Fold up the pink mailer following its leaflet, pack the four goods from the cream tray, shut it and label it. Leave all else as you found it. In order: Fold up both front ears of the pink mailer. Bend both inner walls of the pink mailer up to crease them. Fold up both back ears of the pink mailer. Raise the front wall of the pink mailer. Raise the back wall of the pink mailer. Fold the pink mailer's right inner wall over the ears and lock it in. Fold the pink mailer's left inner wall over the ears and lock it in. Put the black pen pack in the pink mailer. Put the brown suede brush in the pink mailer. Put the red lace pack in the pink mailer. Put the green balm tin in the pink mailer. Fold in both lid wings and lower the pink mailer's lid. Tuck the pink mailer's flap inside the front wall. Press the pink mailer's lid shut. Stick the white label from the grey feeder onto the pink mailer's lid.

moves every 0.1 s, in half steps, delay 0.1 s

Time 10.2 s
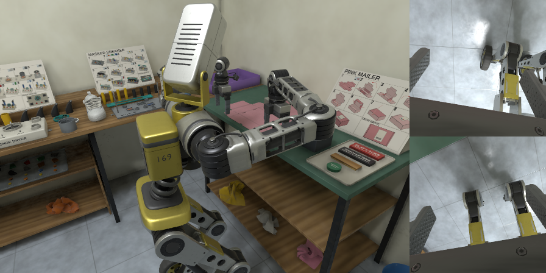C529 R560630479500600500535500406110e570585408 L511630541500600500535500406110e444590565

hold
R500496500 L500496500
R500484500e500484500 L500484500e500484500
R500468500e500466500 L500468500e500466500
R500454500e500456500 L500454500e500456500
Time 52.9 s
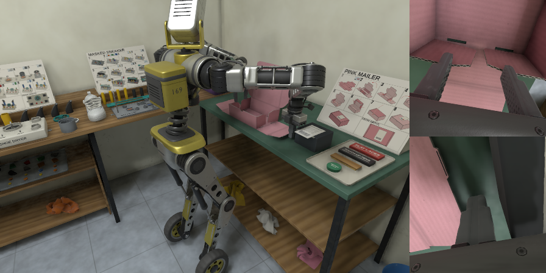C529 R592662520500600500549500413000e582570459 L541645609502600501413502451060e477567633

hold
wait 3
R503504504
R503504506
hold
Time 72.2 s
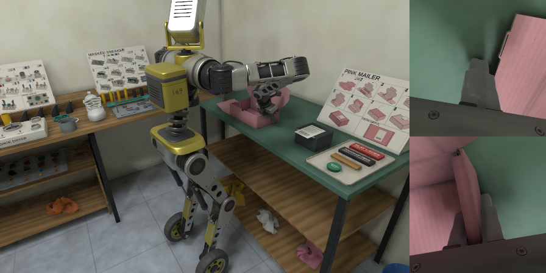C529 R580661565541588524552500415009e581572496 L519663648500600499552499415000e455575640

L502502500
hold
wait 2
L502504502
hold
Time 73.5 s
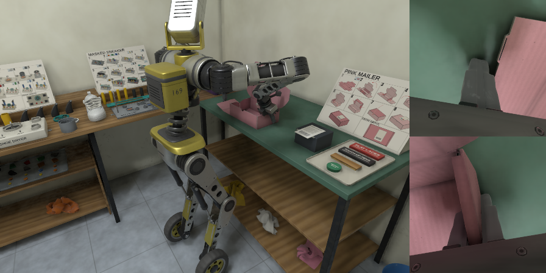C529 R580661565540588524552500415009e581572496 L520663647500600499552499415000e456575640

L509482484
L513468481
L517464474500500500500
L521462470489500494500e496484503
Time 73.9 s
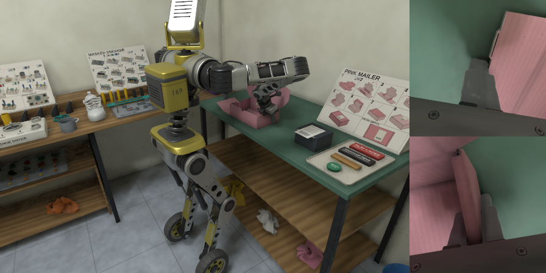C529 R580661565540588524553500415009e581572496 L521659644500600500553500415000e456573640

L522460467468500482500e474492505
L521464470452500471510
L517470474442500464500
L521480470440500463536
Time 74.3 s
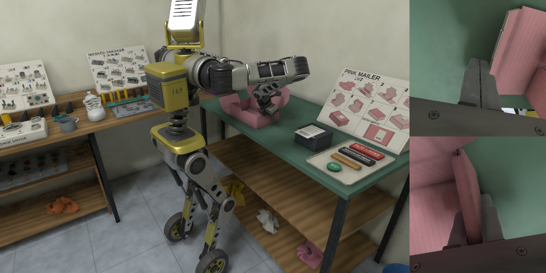C529 R580661565540588524553500415009e581572496 L525650637512597480551476418010e451572640

L529490460440500463500
L536496446451500469532
L543494439470500481500
L544496434486500492500e522508498
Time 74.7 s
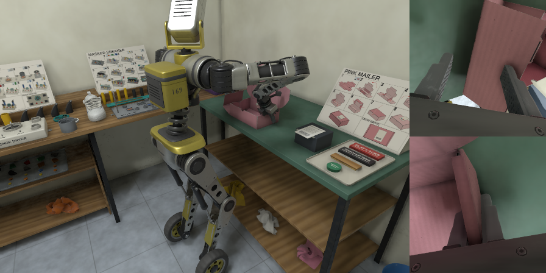C529 R580661565540588524553500415009e581572496 L531647629535574443539433437071e446582640

L541502439
L536508446
L533508449505500503500
L530506455520500508500
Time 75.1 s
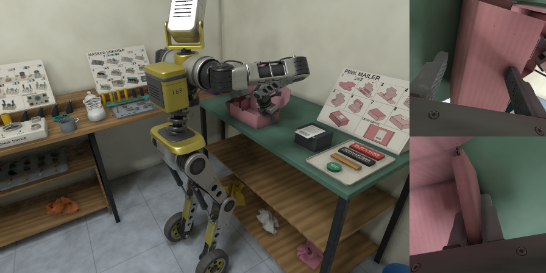C529 R580661565540588524553500415009e581572496 L539646615538569439537428441070e451584639

L527504460540500517500
Re499516504 L523508473557498520492e566422491
L517514495569494519500
L514520511573490519488
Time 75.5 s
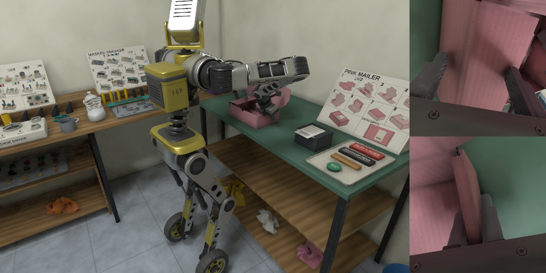C529 R580661565540588524553500415009e581572496 L545647606530587460543450425065e462574638

L516526517572488517500
L518530521560488505492
L516536521537492489500e530518486
L516542519518498478493e497542507
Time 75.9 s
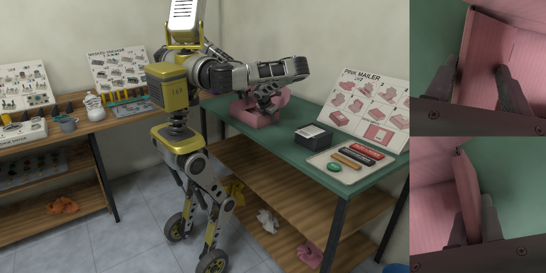C529 R580661565540588525552500415009e581572496 L548652609522597511552498415045e480561630

L512546520512500479500e490548510
L511538514507500484492
L506530509
L501514506502500498497
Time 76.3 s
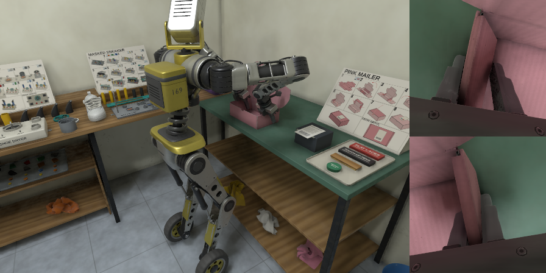C529 R580661565540588524552500415009e581572496 L550659612535591522553500415031e480570631

L498506511502500498500
L496502513501500496490
L495500515503498493490
L498498513504500491490
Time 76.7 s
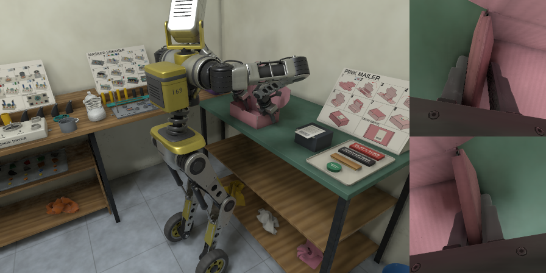C529 R580661565540588525552500415009e581572496 L550660613537590523553500415024e479570632

L500498510503500493490
L503504507501500496491
L503512507502500498491
L503522506502502498492
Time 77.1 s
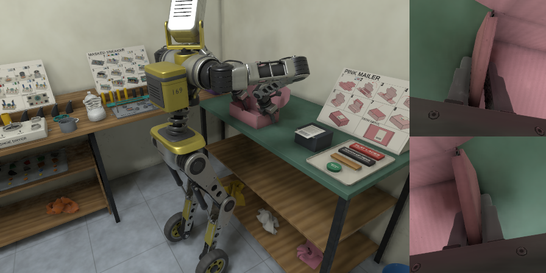C529 R580661565540588525553500415009e581572496 L549660614539589524553500415016e477571633

L505530505502502498493
L505540503500500498500
L504548501
L504550501
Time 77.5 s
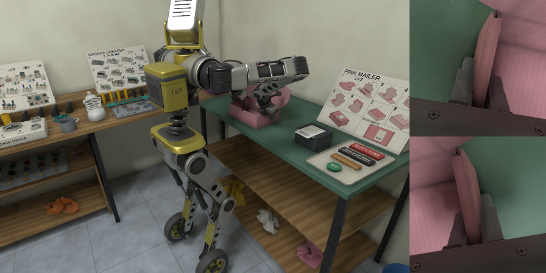C529 R580661565540588525553500415009e581572496 L549660615539588525553500415011e477572633

L504546499500502498496
hold
hold
L506526501
L504510501500502498510
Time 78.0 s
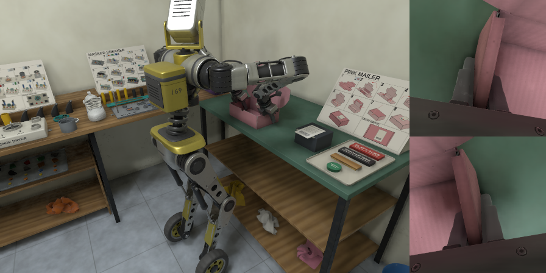C529 R580661565540588525553500415009e581572496 L549661615539589525554500416010e477572633

L506506501
L506506501e502500500
L504502501e506496497
L504498501502500500480
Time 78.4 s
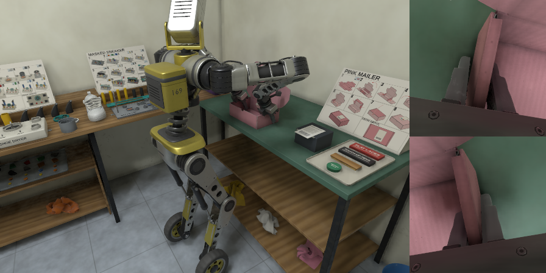C529 R580661565540588525553500415009e581572496 L549660614540588524553499415020e477572633

hold
hold
L504500499
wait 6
L504508499
L504518499
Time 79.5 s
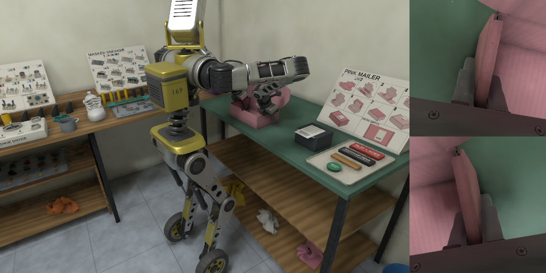C529 R580661565540588525553500415009e581572496 L549660615539588525553500415009e477571633

L504526499
L504534499
L504544499
L502550500
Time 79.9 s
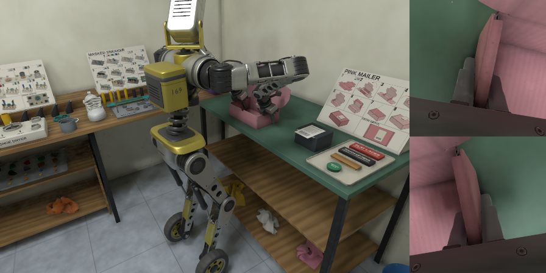C529 R580661565540588525553500415009e581572496 L549660615540588525553500415009e477571633

L502550498
hold
hold
R502510500 L502524500
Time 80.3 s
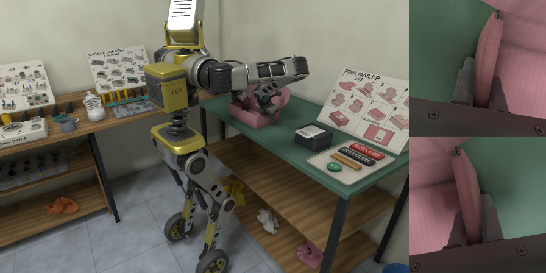C529 R580661565540588525553500415009e581572496 L549661615540588525553500415009e477572633

R502500500 L502506500
R502496500 L504502497
R502496500501500496515 L504500499498500498515
hold
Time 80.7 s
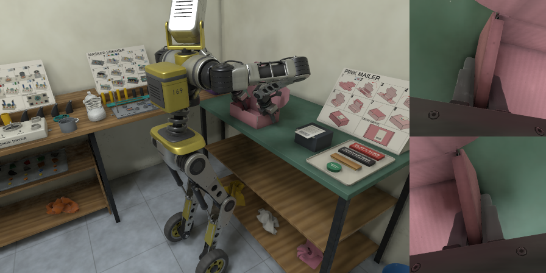C529 R580661565540588525553500415011e581572496 L549661615540588525552500415009e477572633

L500502502500498500500
hold
hold
R500502500
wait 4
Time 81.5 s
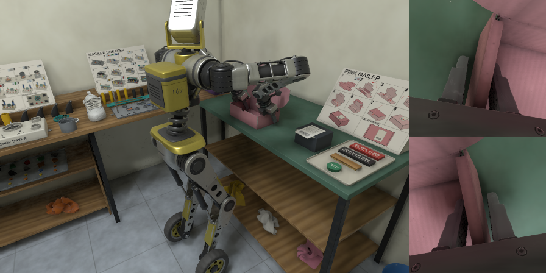C529 R580660565541588525553500415024e581572496 L549661615540588525553499415024e476572633

R500502498
hold
R500502498
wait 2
R486454490494500511500e498502500 L486456492494500509500e494458501
R474408481488500521500e503428471 L473410485488500521500e484422503
R474388470487496525500e499404464 L467388486485502525500
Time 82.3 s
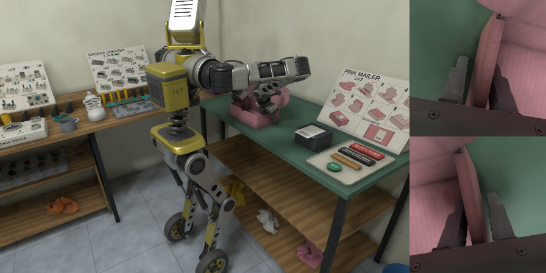C529 R579657564538589523552499415024e582571494 L548657614537590523553499415024e476569633

R481398463484494523500 L462398495480506524500
R508436446487482515500 L460430514469520508500
R535474430489468506500 L457462531457534490500
R546492424491464504500 L459478542451542481517e374560533
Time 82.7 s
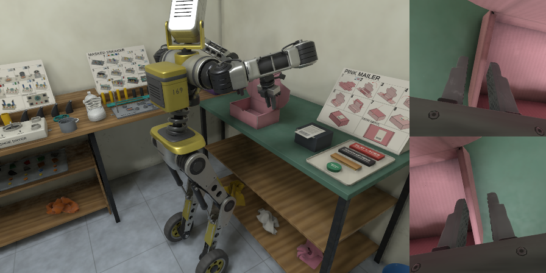C529 R576637555523596516558499419024e582556482 L540637614526597506547493412024e464557636

R548496423492464502500 L467484551451542479500e404580519
R551500425492464502500 L468488555453540480500
R553502425492464502500 L477488559452530483518e473562499
R559500424492462502500 L494486566449510489500
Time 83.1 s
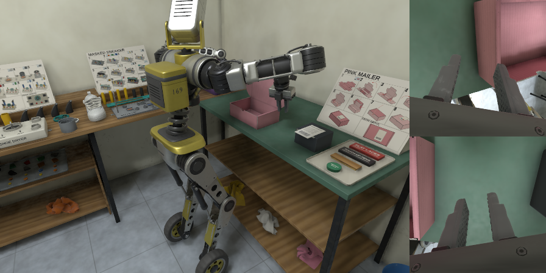C529 R587635538517597515579496438024e581557462 L532633624534586462517455412041e443571641

R561500423492462502503 L507488570449494498505
R556502432492466502500e481522443 L522488561456486502500
R550502443494470499500 L528490552465482507500
R545500449494472499500 L530492549469482508500
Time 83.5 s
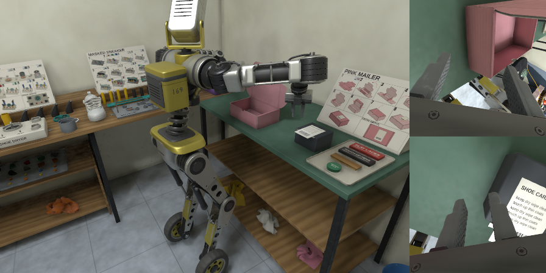C529 R599635522512598514592495462027e577561447 L533630639538565434514425435064e451580640

R554500441492470500505 L533494536473482507500
R571502425490460502500 L539498511477484507500e564526475
R583500415490454502506 L536498495485488505500e543522481
R588500410490452502500 L517502495493494503500
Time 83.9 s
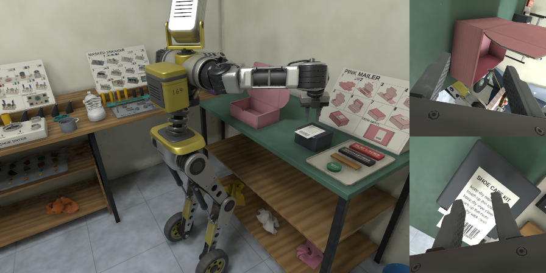C529 R612635508508599511599494487032e574563441 L540628646544551426525414455064e467586636

R586500410490450500506 L504500499
R586502410490450500500
R585512414490450500506
R579534422490450500500
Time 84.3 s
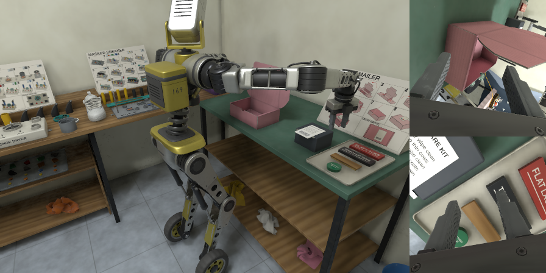C529 R631636488503600506597496523044e574565441 L543628645545549426528413459064e469587634

R564562439492460500506
R541590461494478499500e524540552
R523586481e517540544
R509546494e506522519
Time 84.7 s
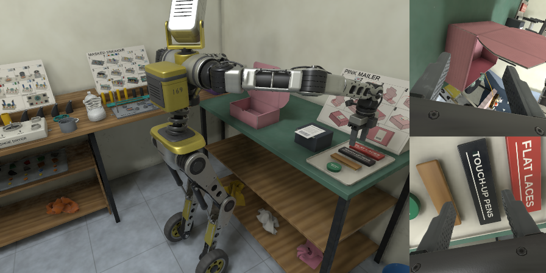C529 R645648475501600501587499549056e579572451 L543628645545550426528413459064e469587635

hold
hold
hold
hold
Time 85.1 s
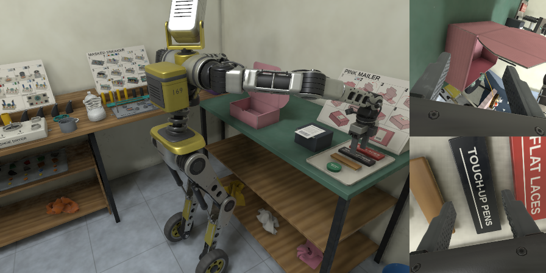C529 R646654474502600501587498550056e580575454 L543628645545550426528413459064e469587635

hold
hold
R500498502
L500498500
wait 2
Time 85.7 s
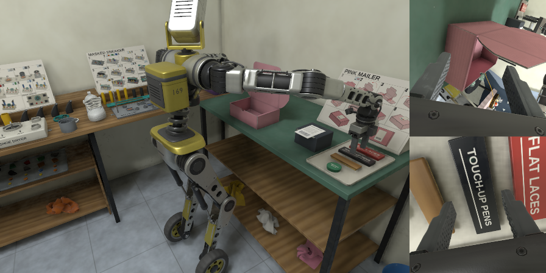C529 R646654474502600501587498550056e580575454 L543628645545550426528413459064e469587635

R500516502500498500500
R502530502500496500500
R502534502500496500500
R502530500
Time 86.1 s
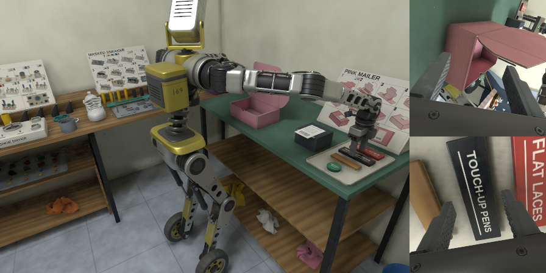C529 R646658474502600501586498552056e580577455 L543628645545550426528413459064e469587635

R500520500
R500512500
R500504500
hold
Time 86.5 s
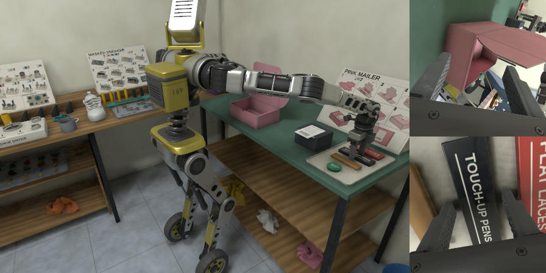C529 R646662474502600501585498552056e581580457 L543628645545550426528413459064e469587635

hold
R500500498500500500460
R500500500500500500460
R500500500500500500460
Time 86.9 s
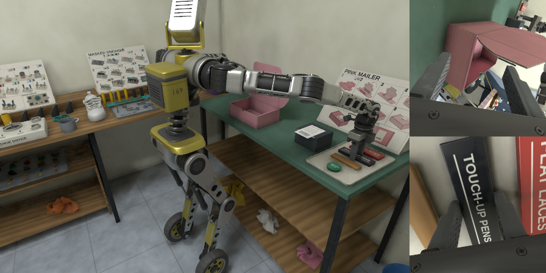C529 R646662474502600501585498552039e581580457 L543628645545550426528413459064e469587635

hold
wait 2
R500450500
R496400503
R481384516e486436458 L498500500
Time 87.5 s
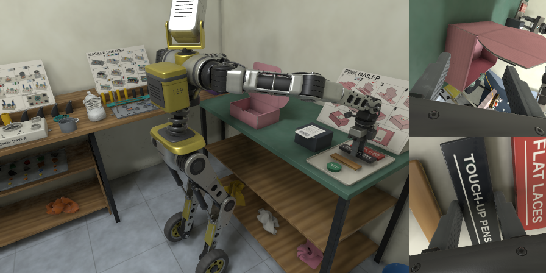C529 R647655474502600501585498552039e580577455 L543628645545550426528413459064e469587635

R463398532e486444460
R442430556500500502500e480460461
R423462578e487476474
R413486588e491484485
